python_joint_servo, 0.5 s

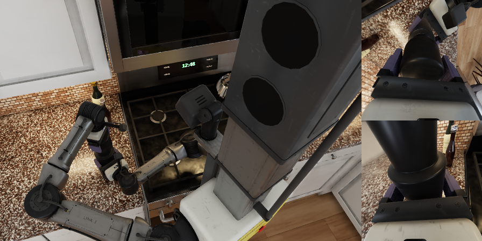R joints 60 -10 -92 82 -26 -89 -90, 532 205 148, 99 8 -7, 8 -100 0, 81. L joints 97 42 -85 100 97 -99 99, 532 204 283, 0 0 -100, -66 75 0, 81. Torso joints 416. Camera -154 360 1271, 47 -38 -80, -59 -80 4
right.servo_j([1.044, -0.182, -1.611, 1.437, -0.452, -1.546, -1.564])
right.gripper.move(0.081)
left.servo_j([1.691, 0.731, -1.476, 1.738, 1.687, -1.728, 1.735])
left.gripper.move(0.081)
torso.move(0.416)

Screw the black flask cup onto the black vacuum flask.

right.servo_j([1.043, -0.181, -1.611, 1.437, -0.453, -1.546, -1.560])
right.gripper.move(0.071)
left.servo_j([1.671, 0.736, -1.482, 1.748, 1.669, -1.709, 1.738])
left.gripper.move(0.071)
